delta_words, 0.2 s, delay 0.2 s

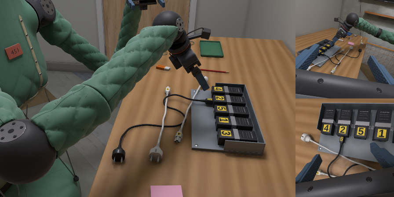R 164 434 869, 50 84 21, 25 9 -96, 110. L 5 297 1212, 24 7 -97, -97 4 -24, 110. Camera 576, 1 51 86, 100 -1 0

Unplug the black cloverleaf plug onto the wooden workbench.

R right 6 down 13 near 11 tipnear 4 cw 3 tipleft 1 L right 0 tipaway 0
